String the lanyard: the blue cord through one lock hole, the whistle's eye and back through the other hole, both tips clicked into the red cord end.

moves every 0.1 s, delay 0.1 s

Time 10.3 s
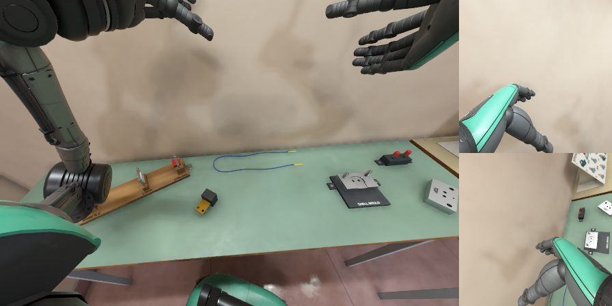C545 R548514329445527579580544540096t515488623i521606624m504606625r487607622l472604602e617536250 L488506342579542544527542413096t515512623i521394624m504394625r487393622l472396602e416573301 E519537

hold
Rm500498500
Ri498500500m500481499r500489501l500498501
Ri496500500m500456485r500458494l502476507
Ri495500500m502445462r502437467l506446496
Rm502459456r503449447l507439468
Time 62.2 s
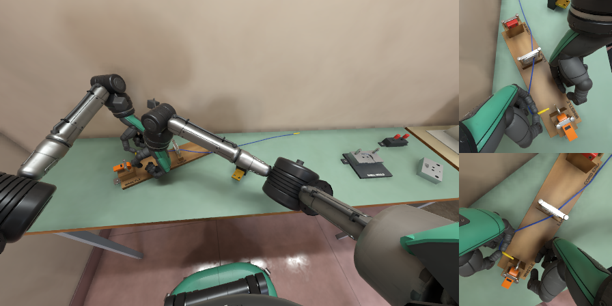C548 R433604323419552471546585526005t517532607i518561608m506544574r490540566l479539559e537577298 L422607340465576445431440460000t518463606i519448608m507457567r490459560l478460554e415564277 E489540

L499500498498499501500
L500499499
hold
R500499500
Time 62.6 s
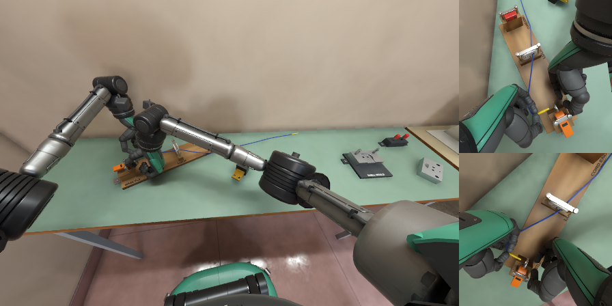C548 R429605324418551474546586524005t517532607i518561608m506544574r490540566l479539559e535574299 L421608339464573442433436461000t518463606i519448608m507457567r490459560l478460554e415564278 E489540

hold
hold
hold
hold
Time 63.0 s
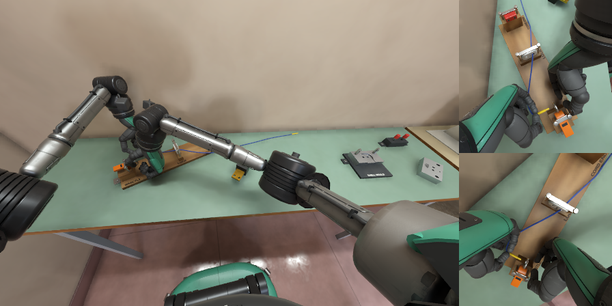C548 R429605324418551474546586524005t517532607i518561608m506544574r490540566l479539559e535574299 L421608339464573442433436461000t518463606i519448608m507457567r490459560l478460554e415564278 E489540

hold
hold
hold
hold
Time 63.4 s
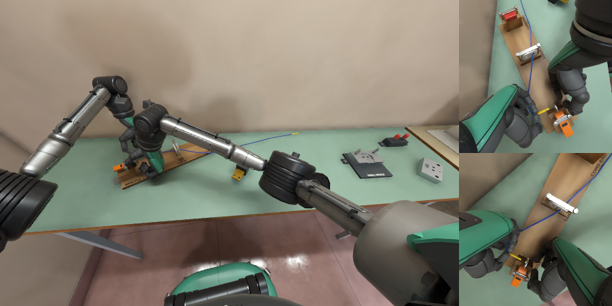C548 R429605324418551474546586524005t517532607i518561608m506544574r490540566l479539559e535574299 L421608339464573442433436461000t518463606i519448608m507457567r490459560l478460554e415564278 E489540

hold
hold
hold
hold
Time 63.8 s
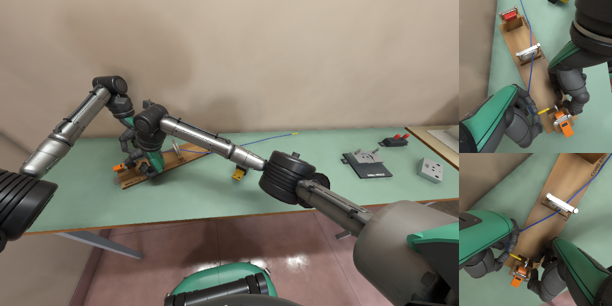C548 R429605324418551474546586524005t517532607i518561608m506544574r490540566l479539559e535574299 L421608339464573442433436461000t518463606i519448608m507457567r490459560l478460554e415564278 E489540

hold
R500500500 L501499497501501501500
R499500501e501495503 L503499493e491503493
Re502493505 L505499491501500501500e488503491
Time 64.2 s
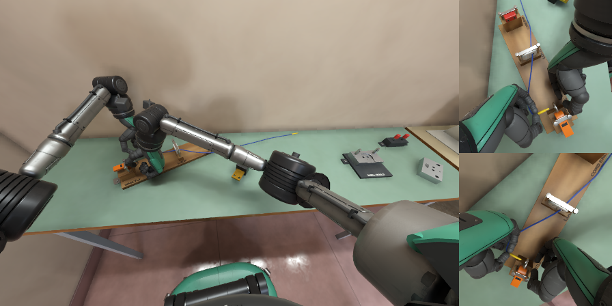C548 R429605324418551474546586524005t517532607i518561608m506544574r490540566l479539559e535574299 L421607338463573443433436461000t518463606i519448608m507457567r490459560l478460554e415564277 E489540

R499499502 L506499490e489503491
R499499502e500494504 L506499490e491503492
R498499502e501492504 L505499490500500500500e492502493
Re501492504 L504499492e493500494
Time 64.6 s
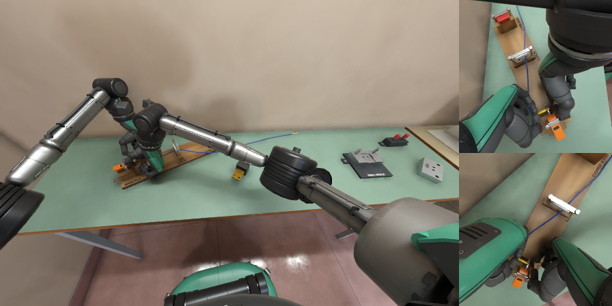C549 R429605324418551474546586524005t517532607i518561608m506544574r490540566l479539559e535571301 L424607334462573443434436461000t518463606i519448608m507457567r490459560l478460554e410566273 E489540

R499499501499500501500 L503500494e495499496
Le497499499
R500500500 L501500499
hold
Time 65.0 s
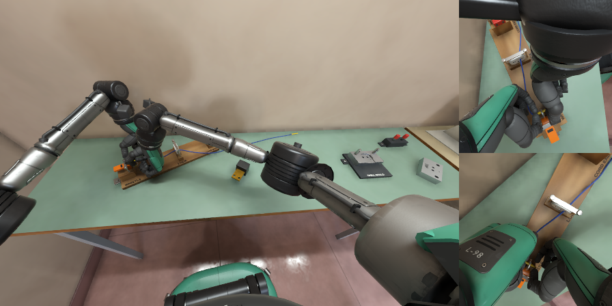C548 R428605325418550473545586523005t517532607i518561608m506544574r490540566l479539559e535570302 L425607332462573444434436461000t518463606i519448608m507457567r490459560l478460554e408566272 E489540

hold
hold
hold
Rt500503500i500497500
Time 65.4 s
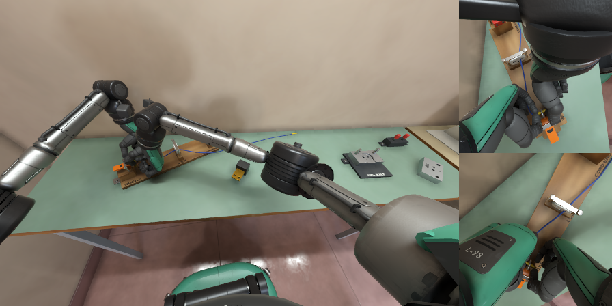C548 R428605325418550473545586523005t517532607i518561608m506544574r490540566l479539559e536570302 L425607332462573443434436461000t518463606i519448608m507457567r490459560l478460554e408566272 E489540

Rt500505500i500495500
Ri500495500
Ri501494500
Ri501494500
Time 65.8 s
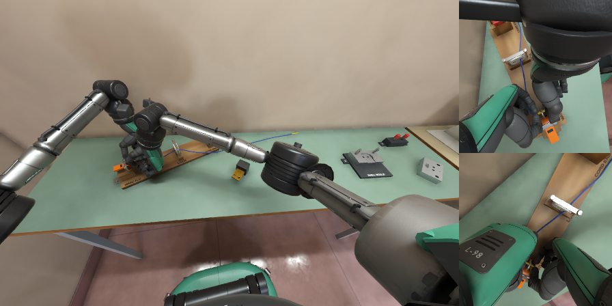C549 R428605325418550473545586523000t517536607i518557608m506544574r490540566l479539559e536570302 L425607332462573443434436461000t518463606i519448608m507457567r490459560l478460554e408566272 E489540

Rt500501500i501495499
Rt500502500
Rt500504500
Rt500502500
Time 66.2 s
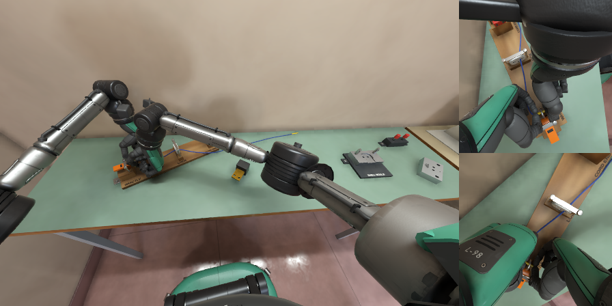C548 R428605325418550473545586523000t517538607i519552608m506544574r490540566l479539559e536570302 L425607332462573443434436461000t518463606i519448608m507457567r490459560l478460554e408566272 E489540

Rt500502498i500497498m500500499
Rt501504497i501494497m500500497r500500497l500501498
Rl501500497
Rt501505497m500500497l501501497
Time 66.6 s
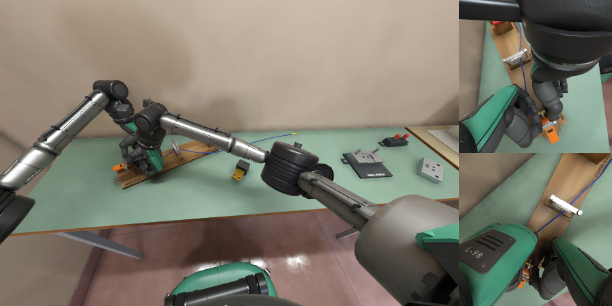C548 R428605325418550473545586523000t517538607i519552608m506544573r490540565l479539559e536570302 L425607332462573443434436461000t518463606i519448608m507457567r490459560l478460554e408566272 E489540

Rm500500497r499500497l501501498
Rm500500497l500500498
Rm500500497r500500497l500500498
hold
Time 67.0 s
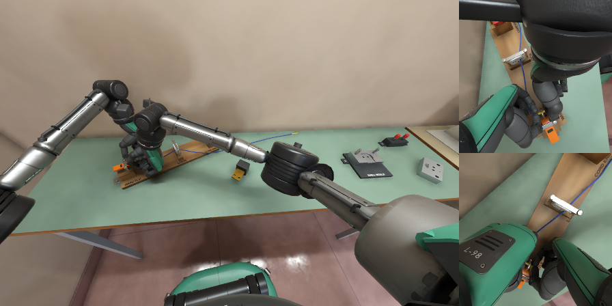C548 R428605325418550473545586523000t517538607i520552608m506544569r490540561l479540556e536570302 L425607332462573443434436461000t518463606i519448608m507457567r490459560l478460554e408566272 E489540

Rm500500497r500501497l500501498 Lm500500501r500500501l501500501
Lt500499499i500500499m500500502r500500502l501500502
Rm500500497r500501498l500501498 Lt500502500i499495500m499500505l501501503
Lt500504501i499491500m499500505r500500502l500502503
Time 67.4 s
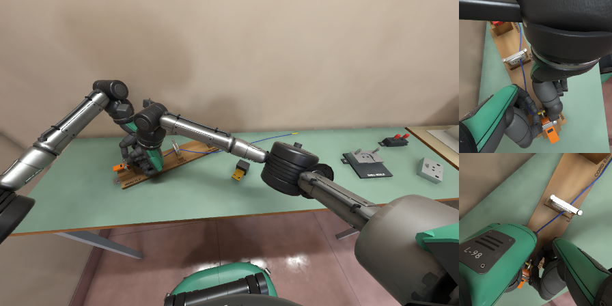C548 R428605325418550473545586523000t517538607i520552608m506544566r490541559l479540553e536570302 L425607332462573443434436461000t518463606i519448608m507457568r490459560l479460555e408566272 E489540

Rm500501498r500501498l500501498 Lt500504501m500500505r500500502l500501503
hold
Lt500501500r500500502
Ll500499501
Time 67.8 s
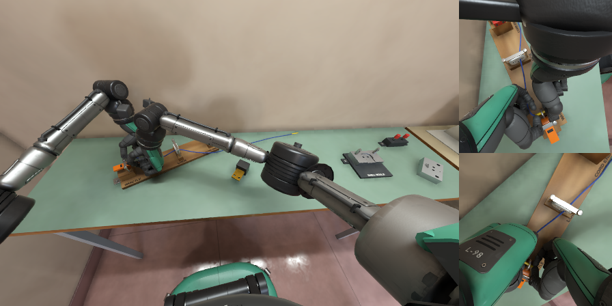C548 R428605325418550473545586523000t517538607i520552608m506545563r490542556l478542551e536570302 L425607332462573443434436461004t517467607i518439608m507457574r490459564l479461559e408566272 E489540

L500499500
R502499498 L501497502r500501501l500500501
R503499495 L502493504e501492504
R506499491 L502488505r500501501e499486506
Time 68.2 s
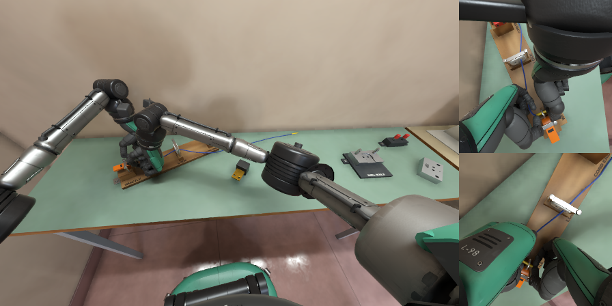C548 R429604324418550473545586523000t517538607i520552608m506545563r490542556l478542551e536570302 L425606333462573443434436461004t517467607i518439608m507457574r490459565l479461560e408565272 E489540

R508499488501499499500 L500484506501499499500e496484505
R509499490503493498500 L498486504503496497500e491488499
R508498496505487496500 L497489503506491495500e486495492
R508497500507482495500e499486507 L498492501509488493500e483502485
